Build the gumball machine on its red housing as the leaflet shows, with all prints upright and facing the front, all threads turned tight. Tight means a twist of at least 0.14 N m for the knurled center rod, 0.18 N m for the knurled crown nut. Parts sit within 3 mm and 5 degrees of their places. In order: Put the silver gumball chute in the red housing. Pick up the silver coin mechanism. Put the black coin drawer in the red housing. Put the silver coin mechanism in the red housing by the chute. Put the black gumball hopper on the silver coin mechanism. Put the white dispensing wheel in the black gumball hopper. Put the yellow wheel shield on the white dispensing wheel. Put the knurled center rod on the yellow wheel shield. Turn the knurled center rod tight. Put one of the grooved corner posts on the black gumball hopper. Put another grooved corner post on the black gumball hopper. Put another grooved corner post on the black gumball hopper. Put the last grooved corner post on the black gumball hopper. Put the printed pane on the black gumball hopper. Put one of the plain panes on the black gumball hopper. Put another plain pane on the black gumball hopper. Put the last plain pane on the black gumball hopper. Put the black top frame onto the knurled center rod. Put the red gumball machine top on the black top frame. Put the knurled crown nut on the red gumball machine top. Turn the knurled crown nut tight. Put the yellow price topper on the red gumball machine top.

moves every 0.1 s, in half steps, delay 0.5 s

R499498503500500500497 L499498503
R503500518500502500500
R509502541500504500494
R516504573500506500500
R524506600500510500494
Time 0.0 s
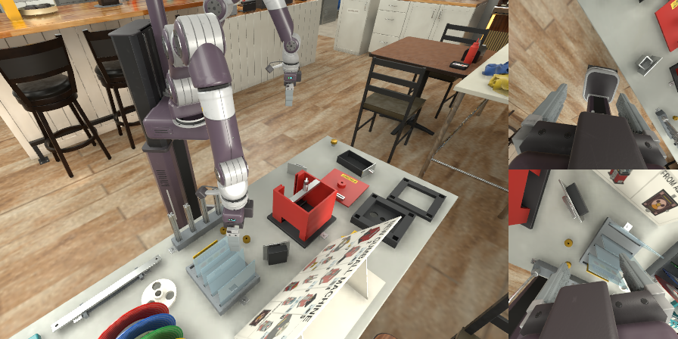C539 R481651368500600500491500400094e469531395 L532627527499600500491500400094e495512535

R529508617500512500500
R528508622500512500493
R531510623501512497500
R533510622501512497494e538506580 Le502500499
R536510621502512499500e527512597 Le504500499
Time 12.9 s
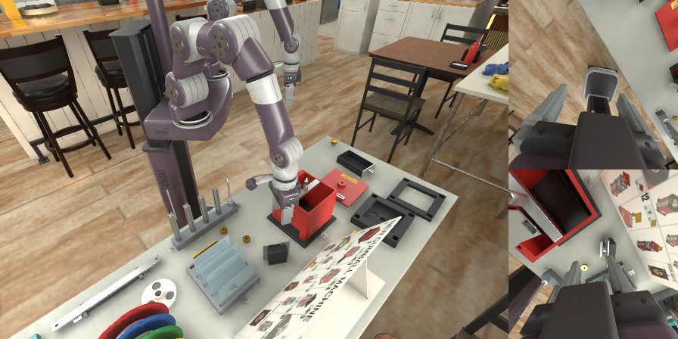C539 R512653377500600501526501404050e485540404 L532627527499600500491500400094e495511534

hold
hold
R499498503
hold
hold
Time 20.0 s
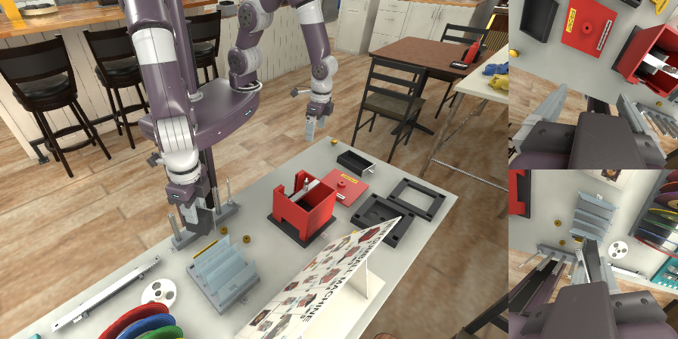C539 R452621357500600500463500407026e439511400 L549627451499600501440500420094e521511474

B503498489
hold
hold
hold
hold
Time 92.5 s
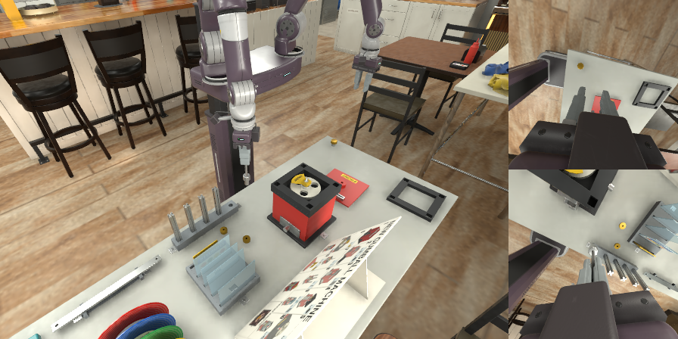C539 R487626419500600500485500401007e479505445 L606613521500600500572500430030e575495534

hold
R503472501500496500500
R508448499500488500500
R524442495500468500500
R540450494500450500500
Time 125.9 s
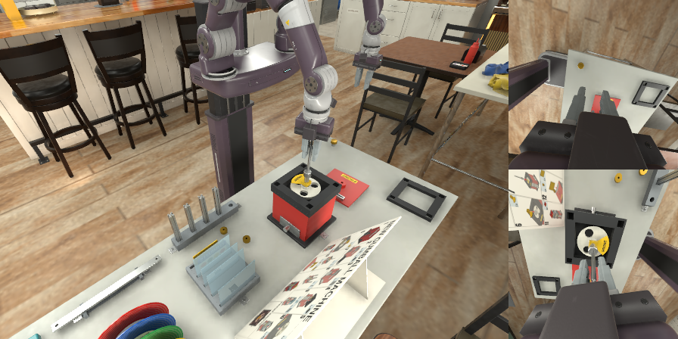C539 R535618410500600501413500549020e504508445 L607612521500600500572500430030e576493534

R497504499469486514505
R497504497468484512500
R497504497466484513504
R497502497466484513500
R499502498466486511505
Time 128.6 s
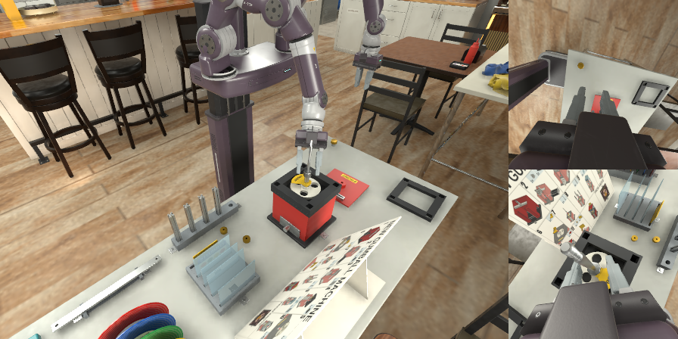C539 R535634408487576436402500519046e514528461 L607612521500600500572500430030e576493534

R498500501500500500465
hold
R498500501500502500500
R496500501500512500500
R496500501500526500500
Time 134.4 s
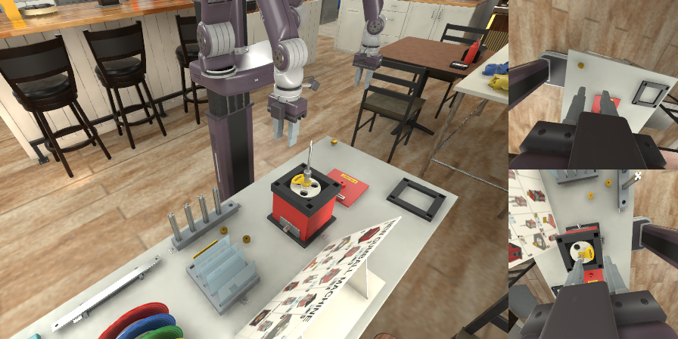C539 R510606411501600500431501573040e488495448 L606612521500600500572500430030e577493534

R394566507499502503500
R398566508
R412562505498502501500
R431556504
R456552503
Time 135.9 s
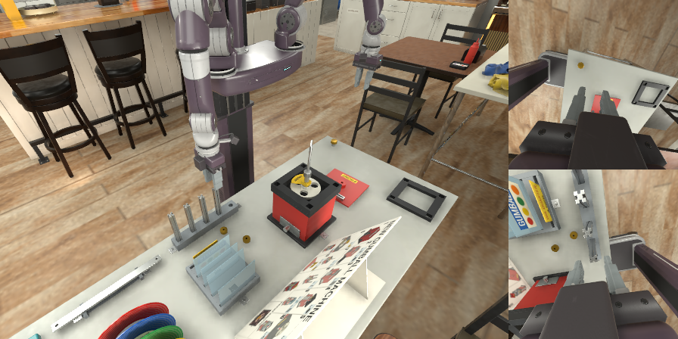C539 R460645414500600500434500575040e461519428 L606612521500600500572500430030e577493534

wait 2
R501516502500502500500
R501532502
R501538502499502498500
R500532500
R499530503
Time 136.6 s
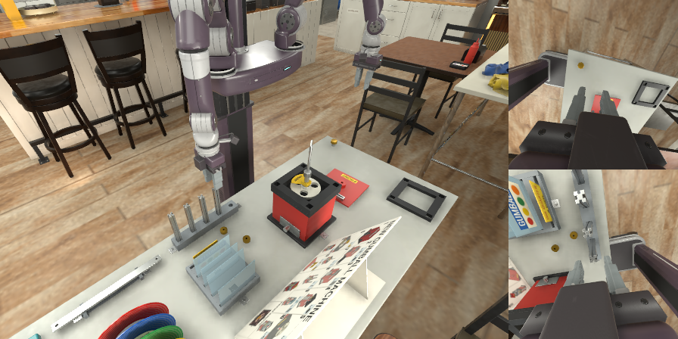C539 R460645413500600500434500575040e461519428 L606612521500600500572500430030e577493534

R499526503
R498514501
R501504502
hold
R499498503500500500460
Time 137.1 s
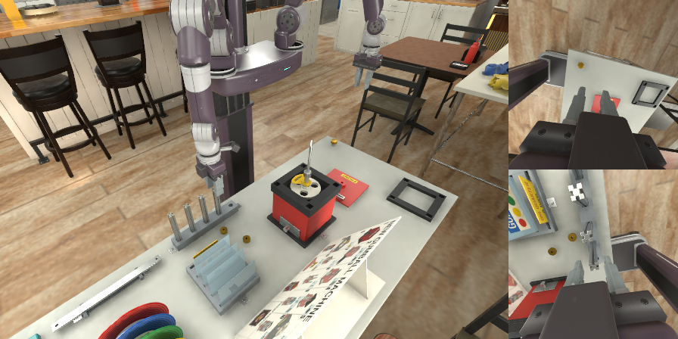C539 R460654414500600500435500576040e461528425 L606612521500600500572500430030e577493534

hold
hold
hold
hold
R501498502
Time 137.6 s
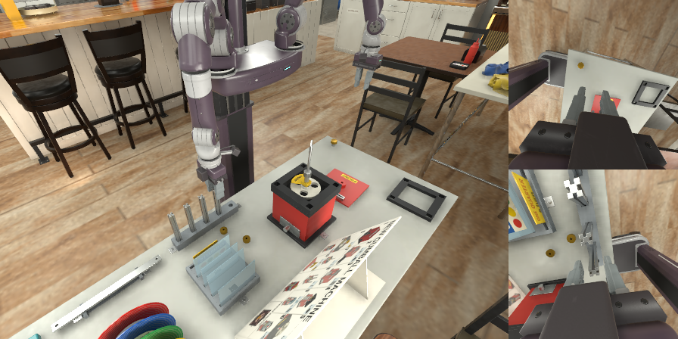C539 R460656413500600500434500576035e461530425 L606612521500600500572500430030e577493534

hold
hold
hold
R498470501
R498440501
R499414503
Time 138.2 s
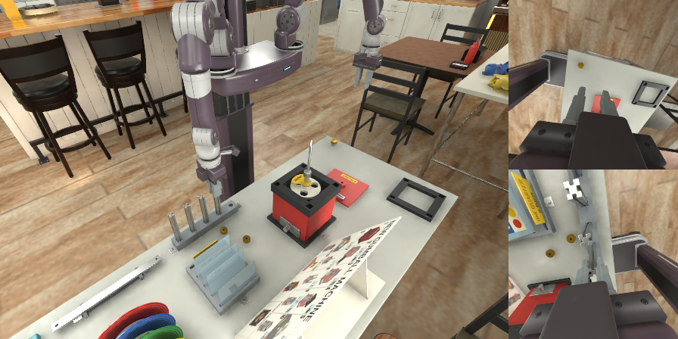C539 R460656414500600500435500576016e461530425 L606612521500600500572500430030e577493534

R500400504
R501392502501500502500
R505394502
R522398507
R545406513
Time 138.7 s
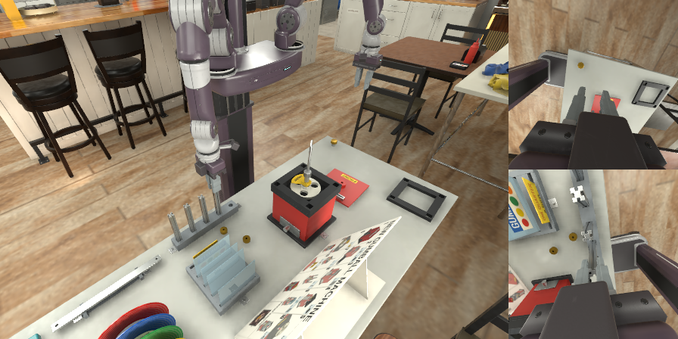C539 R460648413501600500434501576016e461524427 L606612520500600500572500430030e577493534

R576420521
R602434526
R616446530
R620452530
R622456529
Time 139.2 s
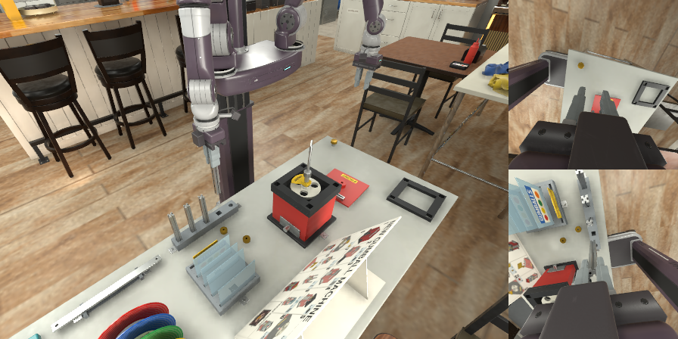C539 R465619415499600499435500576015e465498443 L606612521500600500572500430030e577493534

R620456526
R624454518500498496500
R626454511
R626454500
R624454488
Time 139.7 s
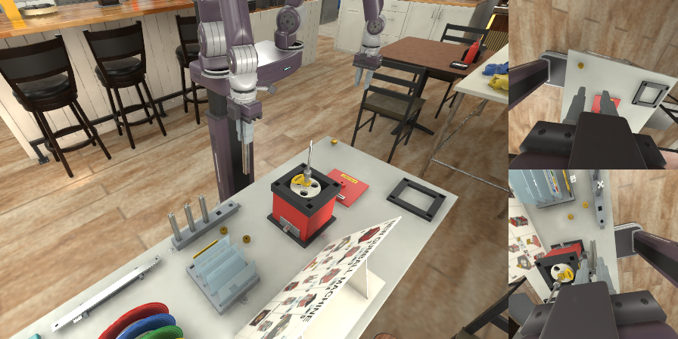C539 R490606420498600499435499576015e477490454 L607612521500600500572500430030e577493534

R621456474
R612460467
R579470473
R543484484
R522490490
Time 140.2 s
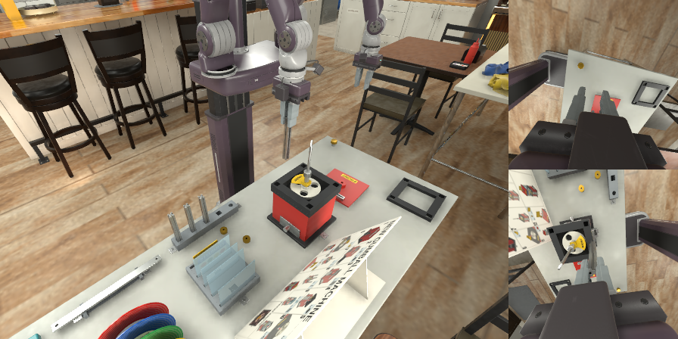C539 R526594422499600500434500575015e492489459 L607612521500600500572500430030e577493534

R518490491
R519492489
R519492489
R520494490
R520492490
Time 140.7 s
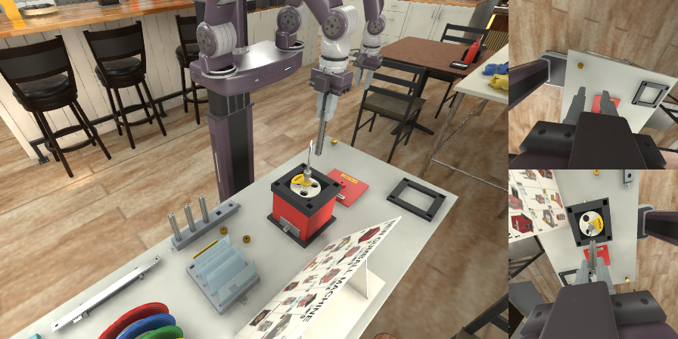C539 R544588416500600500434500575015e501493456 L607612521500600500572500430030e576493534

R520490490
R519490489
R525510486
R540546481
R542572480500498500500
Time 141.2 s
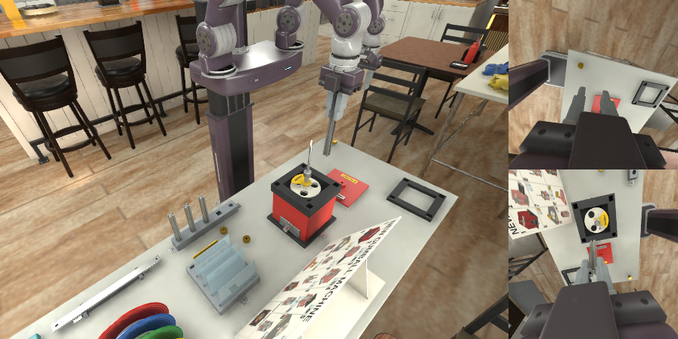C539 R549586413500600500434500575015e504495454 L607612521500600500572500430030e577493534

R523580487
R505574496
R496558501
R495542504
hold
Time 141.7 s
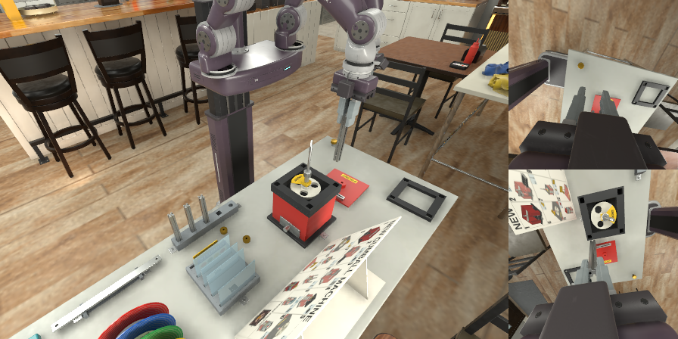C539 R558593409499600500434499575015e512504449 L607612521500600500572500430030e576493534

R498506501
hold
hold
hold
hold
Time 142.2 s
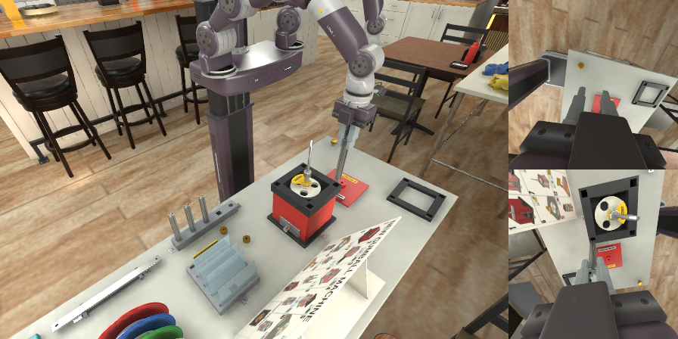C539 R559607408500600500433500574015e516511446 L606612521500600500572500430030e576493534

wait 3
R496498501
hold
hold
R496508501500502500500
R496520500
R496526500
R498522501
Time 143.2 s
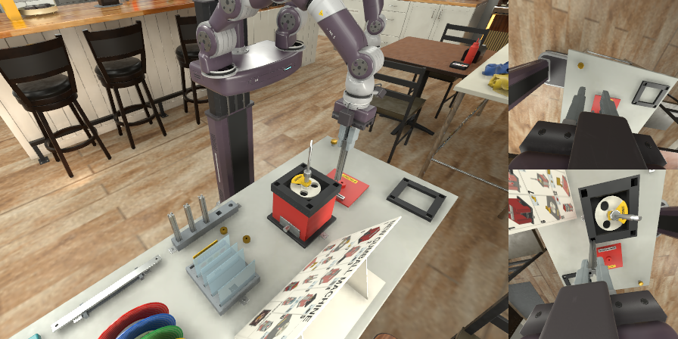C539 R559608408500600500433500574015e516511446 L607612521500600500572500430030e576493534

R498518501
R498514501
R496508501
hold
hold
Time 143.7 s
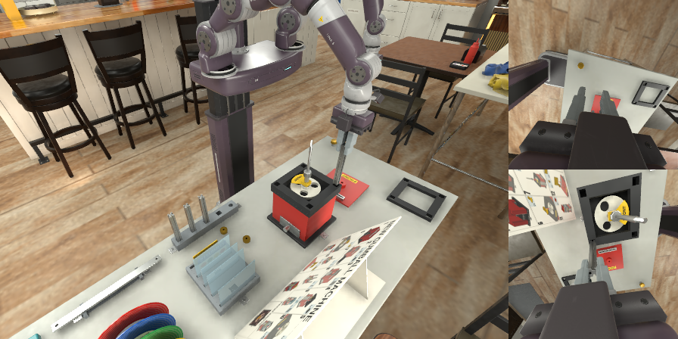C539 R559612408500600500434500575015e517514445 L607612521500600500572500430030e576493534

hold
R498504501
R498512501
R498516501
R496516501
R496510501
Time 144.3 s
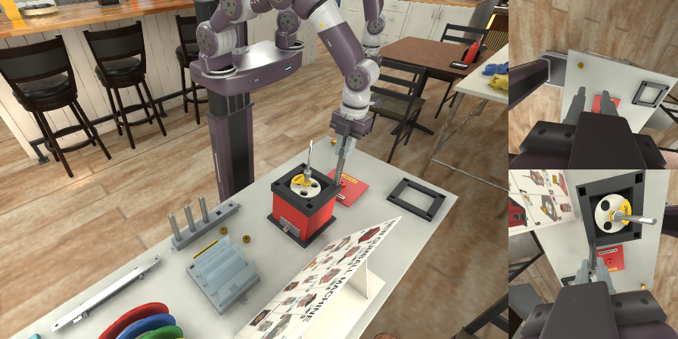C539 R559615408500600500434500575015e517515444 L607612521500600500572500430030e576493534

hold
R496502501500502500500
hold
hold
hold
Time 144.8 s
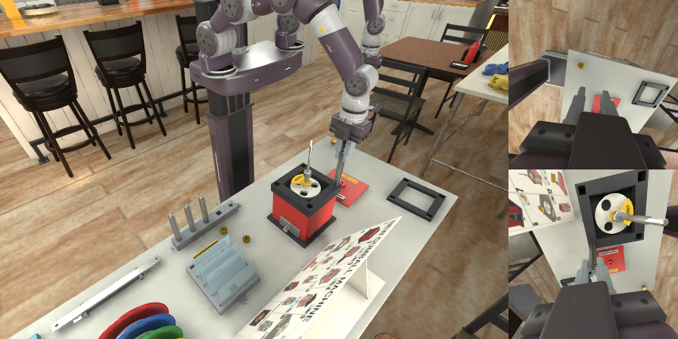C539 R559618408500600500434500575015e518517444 L607612521500600500572500430030e576493534

R496500501500500500521
hold
hold
hold
R498492501
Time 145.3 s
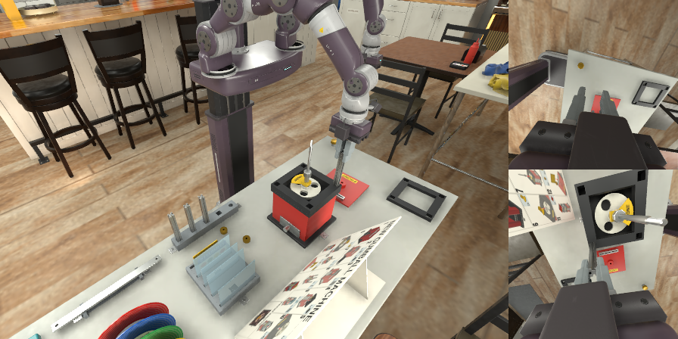C539 R559618408500600500435500576015e518517444 L607612521500600500572500430030e577493534

R498470501
R498446501
R496420501
R492404501
R475404501
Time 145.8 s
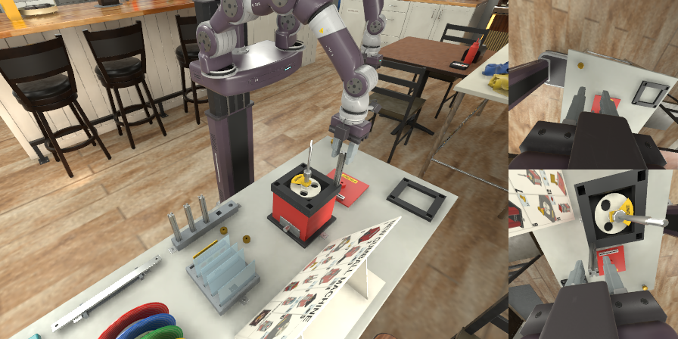C539 R559618408500600500434500576036e518517444 L607612521500600500572500430030e576493534

R449420500
R413460496
R385502496
R373530496
R373540496
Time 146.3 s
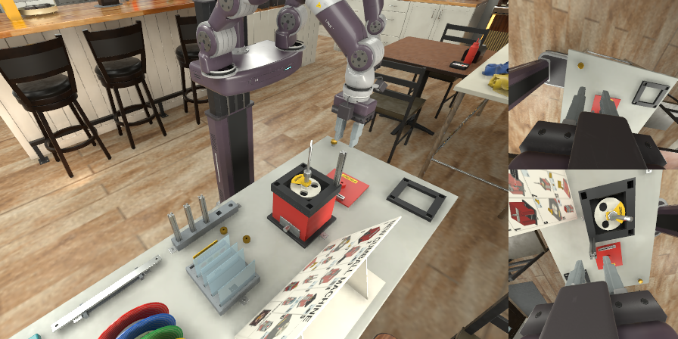C539 R558601408501600500434501576036e514508447 L607612521500600500572500430030e576493534

R373542496501498502500
R373544496501498502503
R371544497
R373542496
R373542496
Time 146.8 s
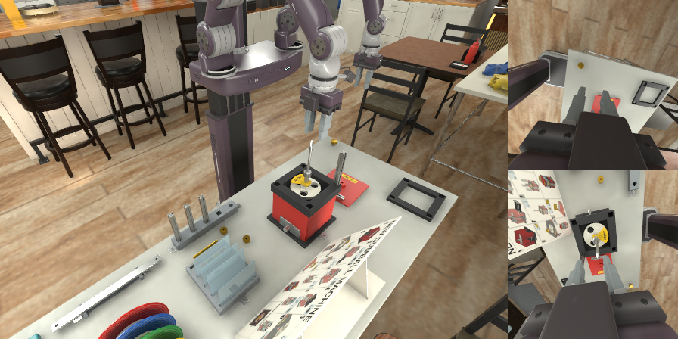C539 R530598407501600500434501576036e497495448 L606612521500600500572500430030e577493534

R371544497
R371544499
R373544498
R373544498
R375544497
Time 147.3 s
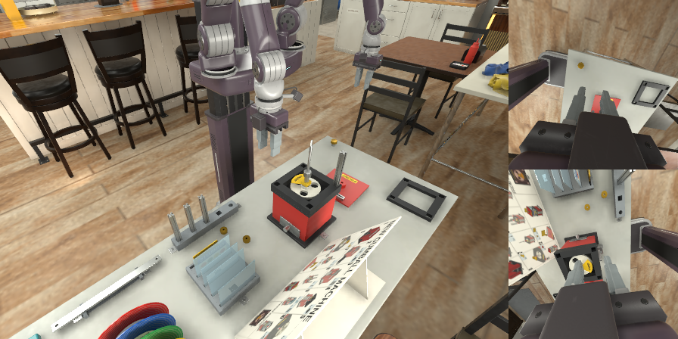C539 R498610406501600500434500575039e483495443 L607612521500600500572500430030e577493534

R380552498
R390562498
R425580500
R462590501
R488578502
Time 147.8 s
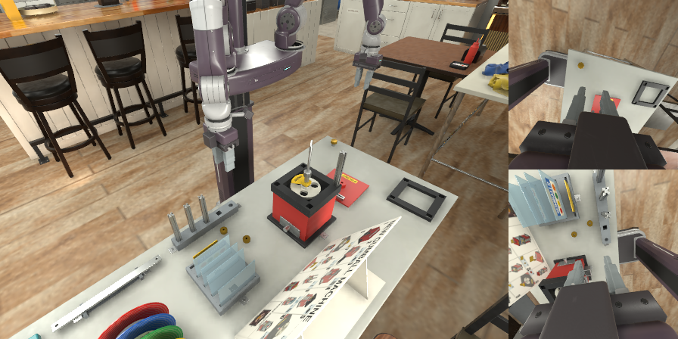C539 R466621405501600500434500575039e465501435 L606612521500600500572500430030e577493534

R497556503
R499530503
hold
hold
hold
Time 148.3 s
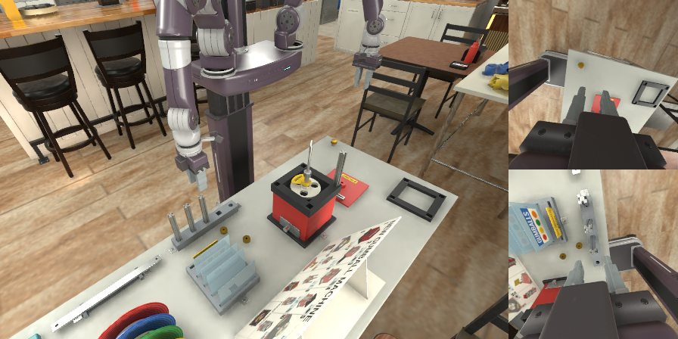C539 R450639404501600501434500575039e454514427 L606611521500600500572500430030e577493534

hold
hold
hold
hold
hold
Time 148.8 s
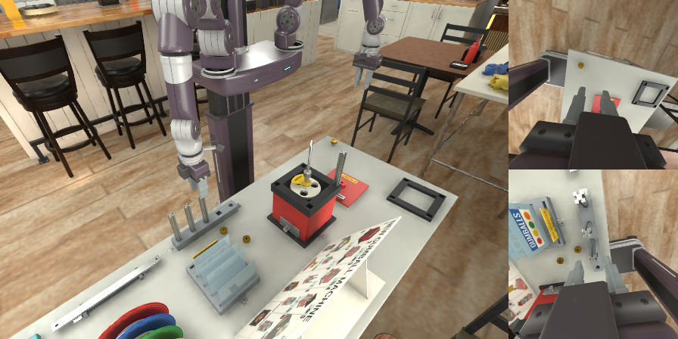C539 R449645404500600500434500575039e453521424 L606612521500600500572500430030e577493534

R500498504
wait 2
R501498502
hold
R501502502
R499516503
R499530503499500498500
R500534500
R501532502
R499530503
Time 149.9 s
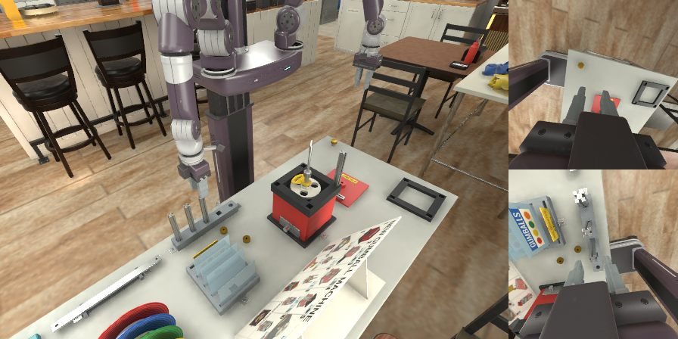C539 R450645404500600500434500575039e454521424 L606612521500600500572500430030e577493534

R499526503
R499516503
hold
hold
R501496502498500501461
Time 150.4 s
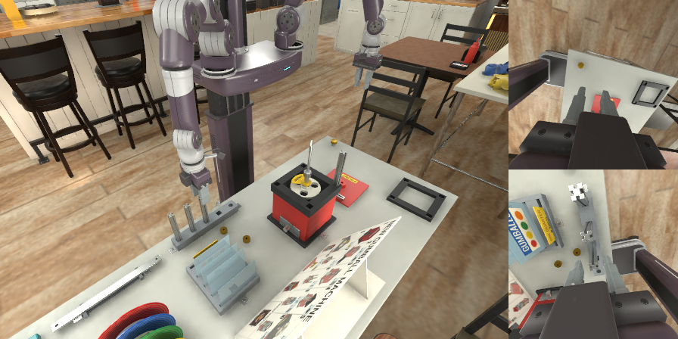C539 R450654404501600500434500575039e453529421 L606612521500600500572500430030e577493534

hold
hold
hold
hold
hold
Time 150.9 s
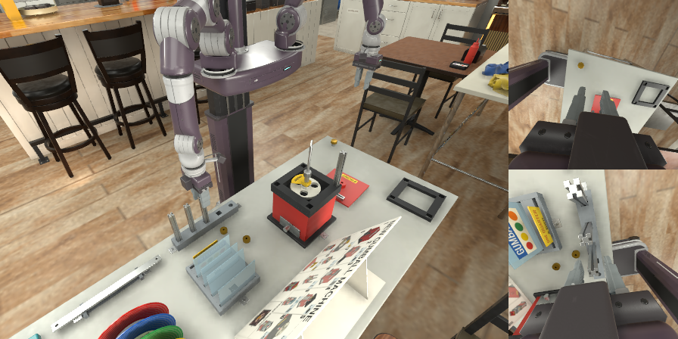C539 R450656405501600500434500575037e452531421 L606612521500600500572500430030e577493534

R499470503
R504442500
R532424494
R563420487
R590424484
R606430480
R612434480502500499500
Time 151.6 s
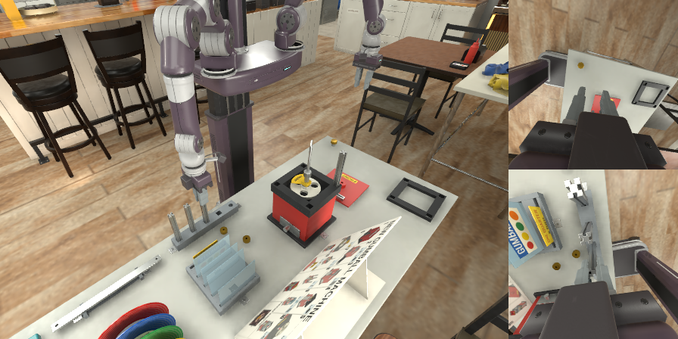C539 R450652404500600499434501575015e453526422 L606612520500600500572500430030e577493534

R612434480
R612436480
R614434479
R613434477
R613434477
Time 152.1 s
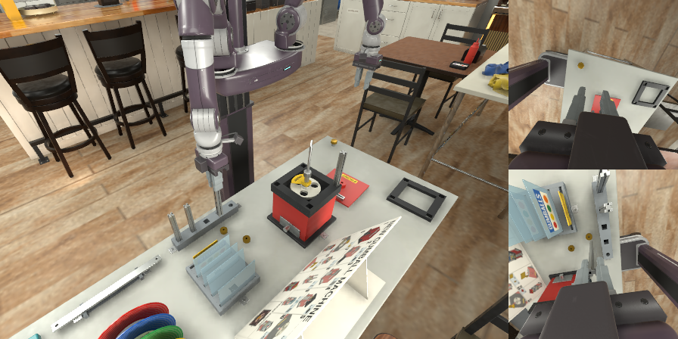C539 R467635401500600499434500575015e467513426 L606612521500600500572500430030e577493534

R613436477
R613436477
R612436480
R606440480
R588468484499498498500
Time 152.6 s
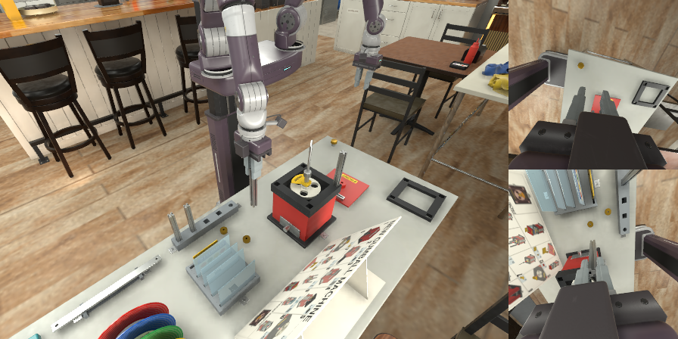C539 R498617394499600500434500575015e486504434 L606612521500600500572500430030e577493534

R568498488
R538524494
R514536497
R500528500
hold
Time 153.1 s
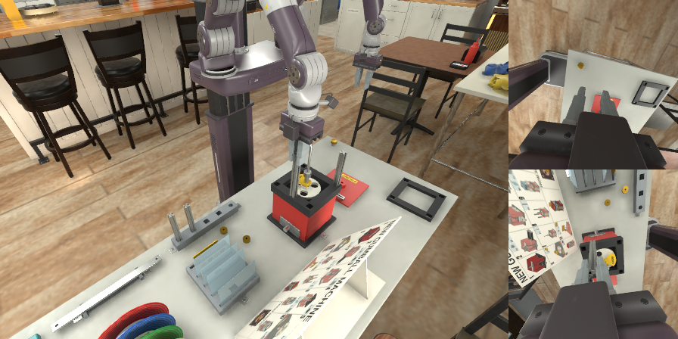C539 R524603388499600500434500575015e496504436 L607612521500600500572500430030e576493534

R499498503
hold
hold
hold
hold
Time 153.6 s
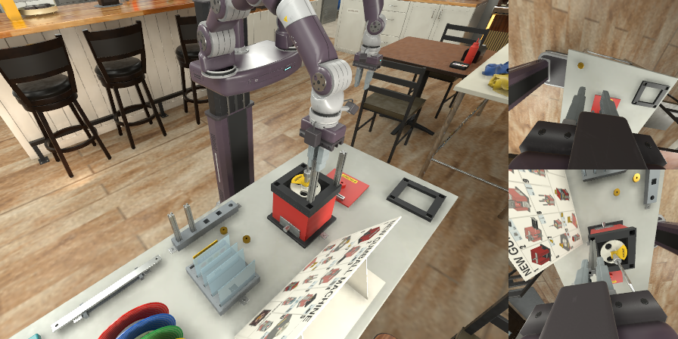C539 R534607386500600500433500574015e502511434 L607612521500600500572500430030e576493534

hold
hold
R498498501
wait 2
R496510501
R496520501
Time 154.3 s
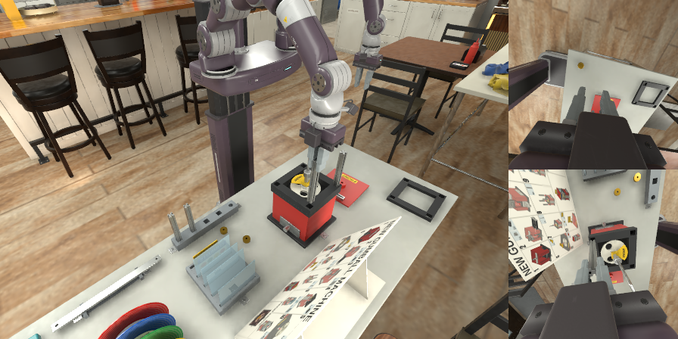C539 R534607386500600500433500575015e502511434 L607612521500600500572500430030e576493534

R496524501
R498524501
R498520501
R499516503
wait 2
R498498501
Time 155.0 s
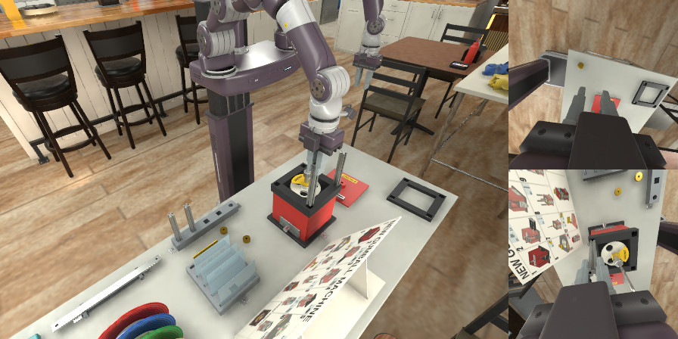C539 R534612386500600500433500575015e503514433 L607612521500600500572500430030e576493534

hold
hold
R498504501
R498512501
R498516501
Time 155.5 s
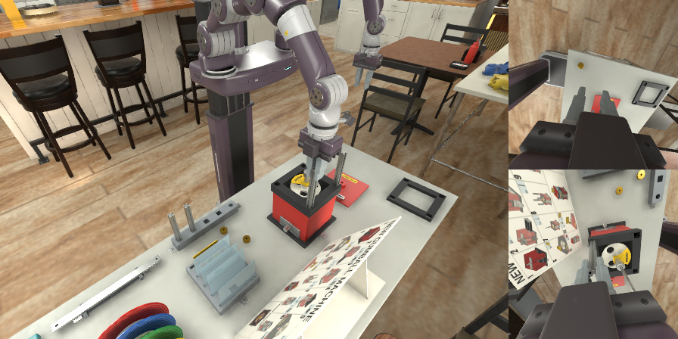C539 R534615386500600500433500575015e503515432 L607612521500600500572500430030e576493534

R498514501
R498508501
hold
hold
hold
R498500501
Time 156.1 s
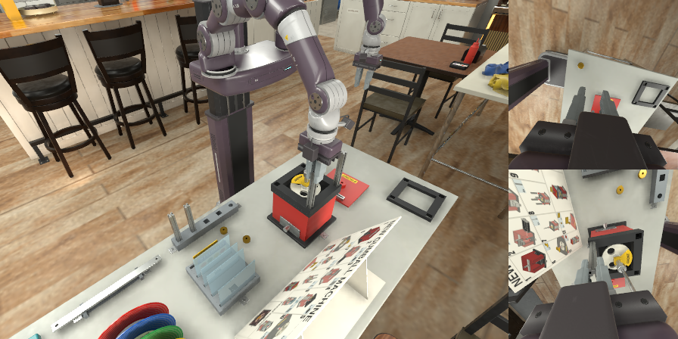C539 R534618386500600500433500575015e504517431 L607612521500600500572500430030e576493534

R496500501500500500521
hold
R499498503
R499496503
R499492503
R498472501
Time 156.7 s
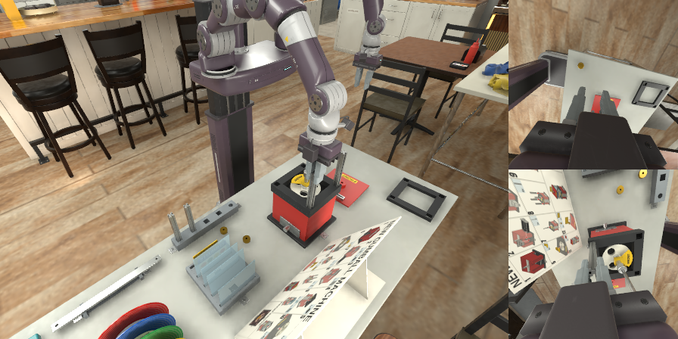C539 R534618386500600500433500575015e504517431 L607612521500600500572500430030e577493534

R493450503
R467442504
R437452508
R405488510
R383524512
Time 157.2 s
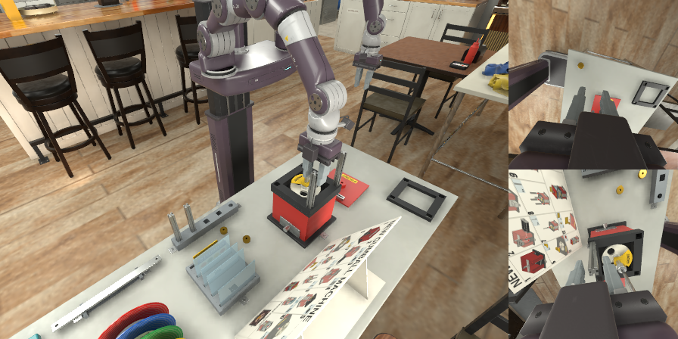C539 R534616386500600500433500575036e504516432 L607612521500600500572500430030e576493534

R374544513
R374546513
R375544514
R375544514501500502503
R373544515
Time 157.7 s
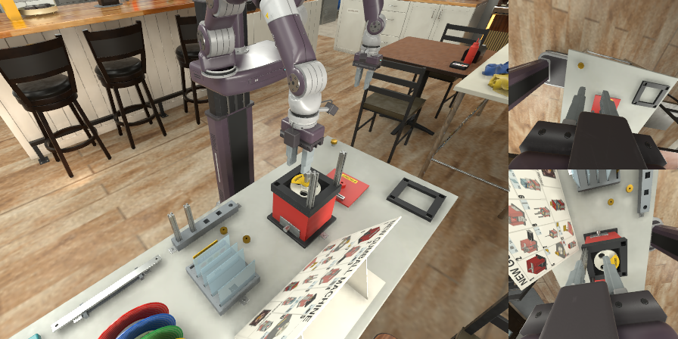C539 R519609387501600500433501575036e496506434 L607612521500600500572500430030e576493534

R373546515
R375546514
R374546513
R374546513
R377544514
